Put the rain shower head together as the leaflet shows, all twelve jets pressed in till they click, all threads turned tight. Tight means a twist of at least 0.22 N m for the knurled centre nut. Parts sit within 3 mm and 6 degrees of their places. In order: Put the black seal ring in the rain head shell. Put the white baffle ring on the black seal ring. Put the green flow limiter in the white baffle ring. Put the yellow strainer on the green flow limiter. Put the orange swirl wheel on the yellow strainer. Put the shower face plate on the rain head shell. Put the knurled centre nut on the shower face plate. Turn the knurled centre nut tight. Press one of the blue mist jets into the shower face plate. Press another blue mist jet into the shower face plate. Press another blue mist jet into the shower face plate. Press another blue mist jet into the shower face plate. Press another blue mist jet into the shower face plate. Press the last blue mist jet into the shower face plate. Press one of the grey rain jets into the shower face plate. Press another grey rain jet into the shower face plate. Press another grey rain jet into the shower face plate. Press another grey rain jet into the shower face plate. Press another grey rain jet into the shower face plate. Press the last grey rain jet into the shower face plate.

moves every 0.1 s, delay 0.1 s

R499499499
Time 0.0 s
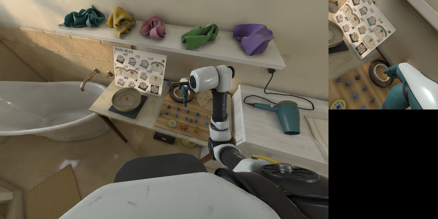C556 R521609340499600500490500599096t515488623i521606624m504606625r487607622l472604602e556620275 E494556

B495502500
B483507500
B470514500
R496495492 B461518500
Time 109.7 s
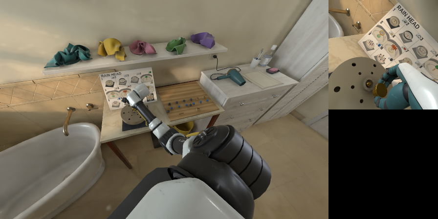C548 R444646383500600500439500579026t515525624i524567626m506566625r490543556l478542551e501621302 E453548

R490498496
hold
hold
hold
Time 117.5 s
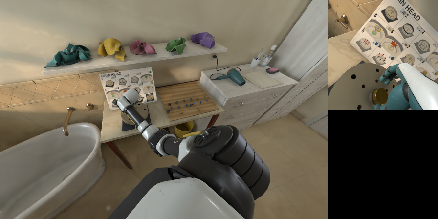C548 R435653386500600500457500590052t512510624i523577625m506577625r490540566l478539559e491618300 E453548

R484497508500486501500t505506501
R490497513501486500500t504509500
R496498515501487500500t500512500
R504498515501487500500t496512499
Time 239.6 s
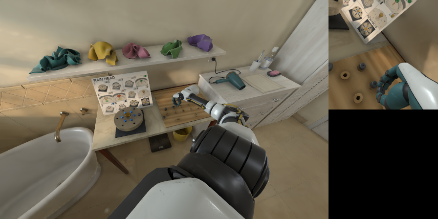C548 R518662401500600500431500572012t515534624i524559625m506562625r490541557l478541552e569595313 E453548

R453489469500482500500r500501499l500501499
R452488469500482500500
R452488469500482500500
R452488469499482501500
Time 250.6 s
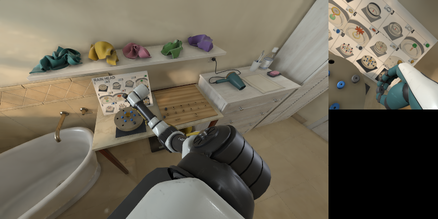C548 R448647391500600500476500597012t515533624i525560626m507561625r490543556l478542551e495618303 E453548

R447500486501510500500
R451506487501509500500
R457509489501508500500t505527489
R466511491500506500500
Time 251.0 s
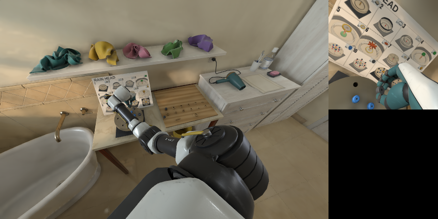C548 R428648387500600500490500599012t515533624i525560626m507561625r490543556l478542551e478610299 E453548

R473510492500505500500
R483507494
R492502496501502501500
hold
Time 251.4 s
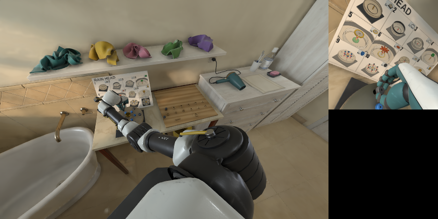C548 R418653384501600500496500600012t515533624i525560626m507561625r490543556l478542551e472605299 E453548

hold
hold
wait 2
R501499499
hold
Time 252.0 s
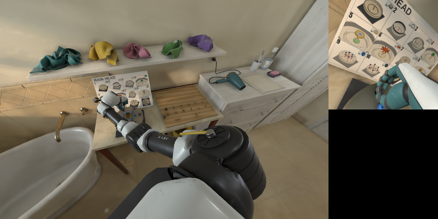C548 R418653384500600500496500600012t515533624i525560626m507561625r490543556l478542551e472605299 E453548

hold
hold
R501500499
R501502499
R501504499
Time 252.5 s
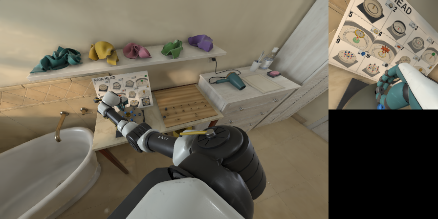C548 R418654385500600500496500600012t515533624i525560626m507561625r490543556l478542551e472605299 E453548

R500504498
R500504498
R500506498
R500505499
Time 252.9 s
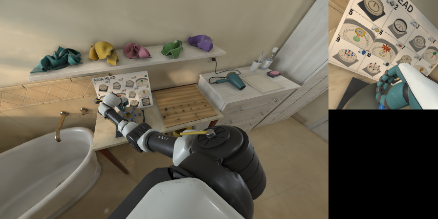C548 R418655385500600501496499600012t515533624i525560625m507561625r490543556l478542551e472605300 E453548

hold
hold
R501507499
R501510498
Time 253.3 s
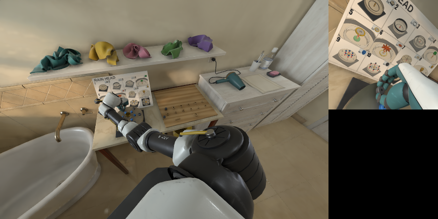C548 R418655385500600501496499600012t515533624i525559625m507560625r490543556l478542551e472605300 E453548

R501513498
R501515498
hold
Rt503528489
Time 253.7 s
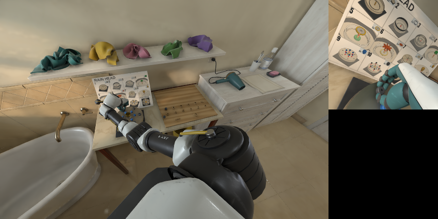C548 R417657386499600501496499600012t515533624i525560625m507560625r490543556l478542551e472605301 E453548

hold
hold
R501509499t501514496i498493498m499494498
R501506499t501500500i500500501m500499500
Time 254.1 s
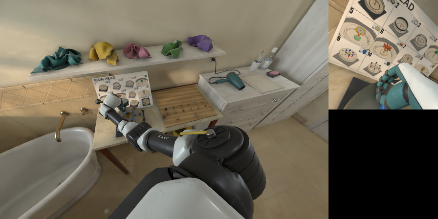C548 R417657386499600501497499600012t515533624i525560625m507561625r490543556l478542551e472605301 E453548

R501502498t500498500i500502500m500502500
R501497498t500496500i500504500m501504500
R501491499t500491500i501511500m500511500r500499502l500499501
R500485501502500500500t500490500i499512499m500510500r500496504l501498505
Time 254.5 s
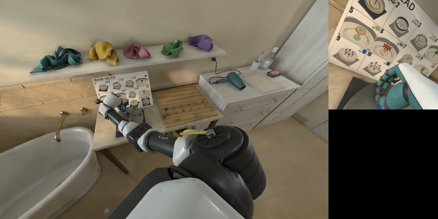C548 R418656385500600500497500600023t515527625i525565626m507566625r490543556l478542551e473605299 E453548

R499483508506500500500t500494500i499507500m499506500r500499505l500499503
R499488514509500500500i499502500r500499503l501498505
R499495513508500500500t500501500r500501504l500500503
R500502506t500501500i500499500
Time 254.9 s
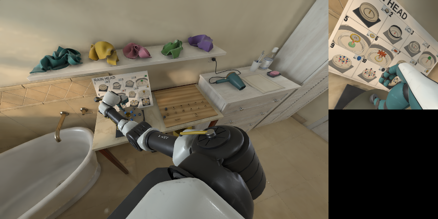C548 R418652390500600510496490599035t515522625i524572626m506572625r490541562l478540557e472604301 E453548

R500508500r500500503l500500502
R500510498
R501509498r500500502
Rr500499501
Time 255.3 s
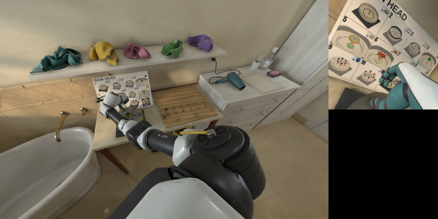C548 R417653392499599511496489599034t514522624i524571626m506572625r490541565l478540559e471603302 E453548

R501502499r500499501l501499501
R502496499t501500500
R509490500500498500500
R518486500500496500500
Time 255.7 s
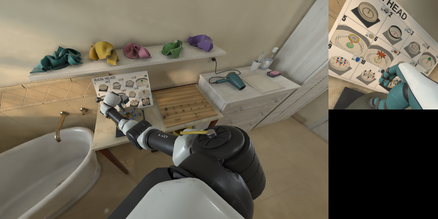C548 R419652391500600510496490599034t515522624i524571626m506572625r490540566l479539560e473605300 E453548

R532487502500493500500
R542491504499491500500
R551494506498489500500
R555496507498488499500
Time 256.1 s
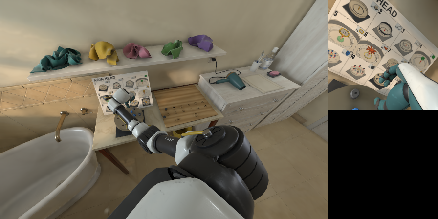C548 R435648393498600508484491598034t515522624i524571626m506572625r490540566l479539560e486615301 E453548

R555503507498487499500
R553509507498487499500
R554513507498487499500
R555513506498488500500
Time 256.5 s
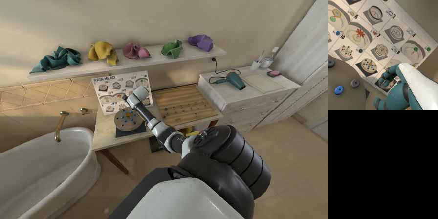C548 R457652396499600505466494594034t515522624i524571626m506572625r490540566l479539560e509621304 E453548

R555514506498488500500
R555514507498488499500
R554514507498488499500
R553514507498488499500
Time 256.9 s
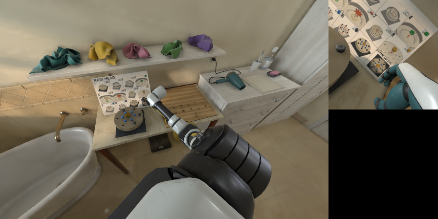C548 R479659399499600503450497587034t515522624i524571626m506572625r490540566l479539560e533619309 E453548

R547512506499489500500
R541510505499491500500
R533508503499493499500
R526506502499494499500
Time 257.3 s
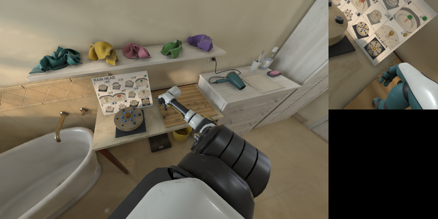C548 R496664401500600501439499579034t515522624i524571626m506572625r490540566l479539560e549612311 E453548

R514502501
R505500500
hold
hold
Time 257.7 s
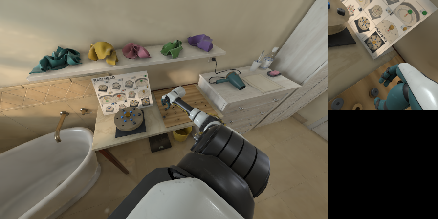C548 R500665402500600500436500577034t515522624i524571626m506572625r490540566l479539560e552610312 E453548

hold
hold
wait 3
R498507498t500505500i500494500m500495500
R498514497
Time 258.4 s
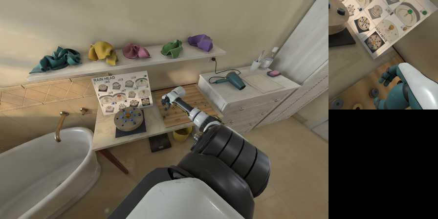C548 R500666402500600500436500577032t515523624i524570626m506571625r490540566l479539560e551611312 E453548

R498516497i500494500m500495500
R499512499t500504500i500494500m500495500
R499507499t500504500i500494500m500495500
Ri500494500m500495500
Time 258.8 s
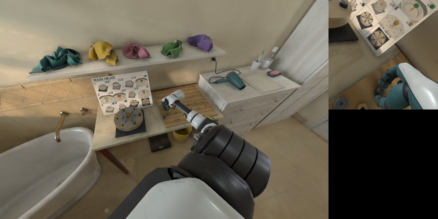C548 R500672401500600500436500577018t515529624i524562626m506564625r490540566l479539560e548613311 E453548

Rt500504500i500494500m500495500
Rt499500500i499497500m500499500
Rt500510497i498495498m500496498r500500499l500500499
Rt502520493i498490495m500491495r500500497l500500498
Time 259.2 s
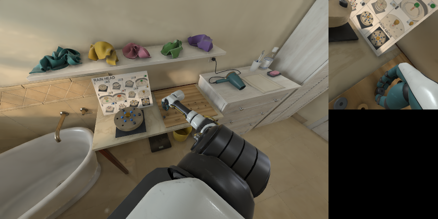C548 R500672402500600500436500577015t515530624i524558626m506561626r490540566l479539559e548613311 E453548

Rt503527490i498487494m500488494l501500497
Rt503525490r500500497
Rt503525490m499487494r500500497l501501497
Ri497488495r500500497
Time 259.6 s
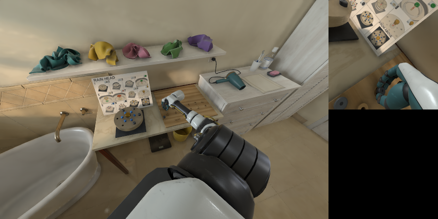C548 R500672401500600500436500577011t515533624i525557625m507561625r490540562l479539556e548613311 E453548

R500498499r500500497l500500498
Rr500500497l500500498
hold
R500498499
Rt504524490r499501498l500501499
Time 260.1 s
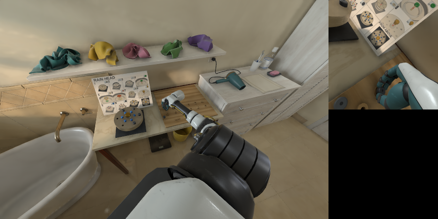C548 R500672401500600500436500577011t515533624i525557625m506561625r491540558l479540553e548613311 E453548

hold
hold
R500491499i497487495r500502499l500501499
R499485498
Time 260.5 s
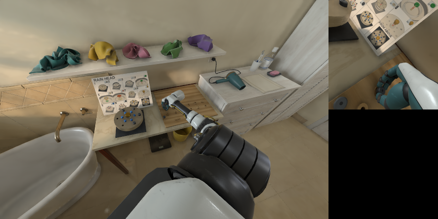C548 R500672402500600500436500577011t516533624i525557625m506561625r490541557l478541552e549613311 E453548

R494481495500499500500
R488482490500497500500
R478482484500494500500
R469482478500492500500
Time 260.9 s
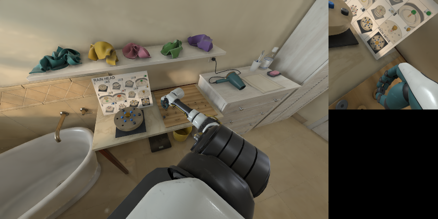C548 R497665399500600500434500575011t516533623i525557625m506561625r490542556l478541551e551612310 E453548

R461480473500490500500
R457478471500490500500
R456477470500489500500
R455477469499489500500
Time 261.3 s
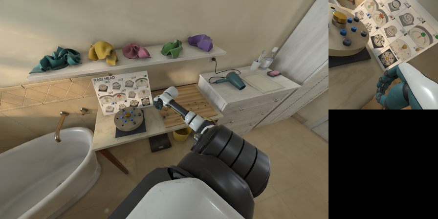C548 R481657389500600501425499566011t516533623i525557625m506561625r490542556l478541551e545617308 E453548

R456477469499489500500
R456478469500489500500
R455479469500489500500
R454482468500489500500
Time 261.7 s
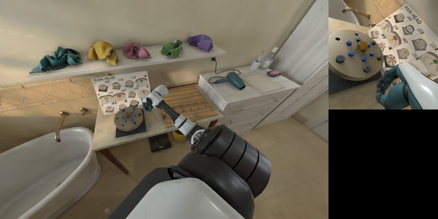C548 R463649376500600501415500553011t516533623i525557625m506561625r490542556l478541551e530622304 E453548

R454488468500488500500
R454495467499488500500
R453500467499488500500
R455504467500489500500
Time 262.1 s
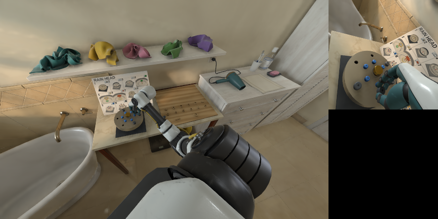C548 R444645364500600500408500538011t516533623i525557625m506561625r490542556l478541551e509626297 E453548

R460508471500490500500
R466511475500491500500
R475513482500494500500
R482513486500496501500
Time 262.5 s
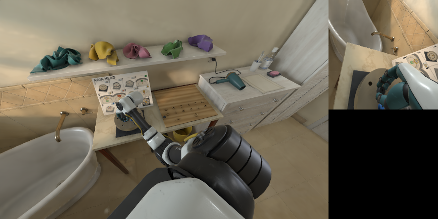C548 R429649353500600500403500525011t516533623i525557625m506561625r490542556l478541551e496626289 E453548

R491508492
hold
hold
hold
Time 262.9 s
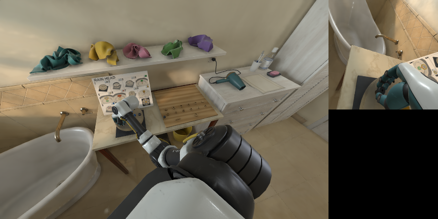C548 R425653351500600500403500523011t516533623i525557625m506561625r490542556l478541551e495626287 E453548

R500501498
R499504498
R499505498
R500504499
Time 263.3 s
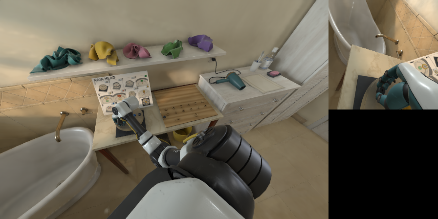C548 R425654351499600500403500523011t516533623i525557625m506561625r490542556l478541551e495626286 E453548

R501504499
R500505498
hold
hold
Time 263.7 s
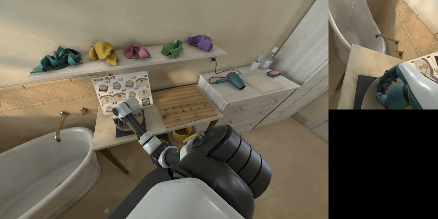C548 R425655351499600500403499523010t516533623i525557625m506561625r490542556l478541551e495626287 E453548

R500503499500499499500
hold
hold
R500506499t502523491r500501499
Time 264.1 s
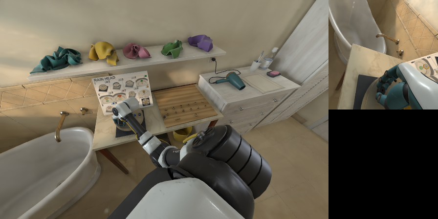C548 R425655351500600500402500522010t516533623i525557625m506561625r490542556l478541551e495626287 E453548

R500509499
R501512499
R501514499
hold
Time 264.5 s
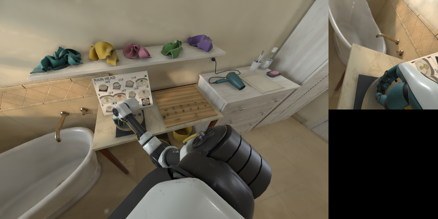C548 R424657351499600501402499522010t516533623i525556625m506560624r490543556l478541551e495626287 E453548

hold
R500508499t501519494i497491497m500491497
R500505499t500506498i499497499m500497499
R501501499t500499500i500501500m500501500
R501497499t500497500i500503500m500503500
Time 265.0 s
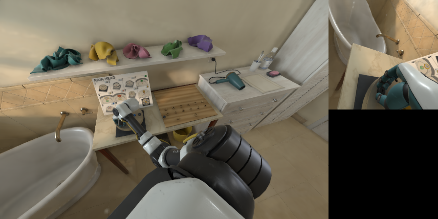C548 R425657351499600500402499522012t516532624i525556625m506561625r490543556l478541551e495626287 E453548

R500490499500500500500t500496500i500505500m500505500
R497484499501500502500t499490500i500513500m500511500r500498504l500500503
R489483501502500506500t499493501i500514500m500509501r500499503l500499503
R483488503502500509500i499509500m500504500r500498506l501498506
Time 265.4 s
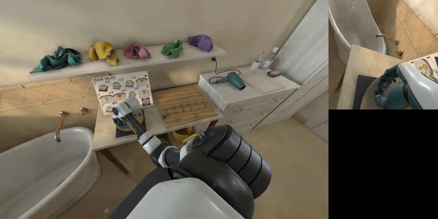C548 R424653351498600501402498522029t516525624i525567625m506570625r490542558l478541553e495626287 E453548

R486496503501500507500i499502500r500499504
R494502501i499499500m500499500l500500503
R499508499501500501500r500500502l500500502
R500511498r500500502
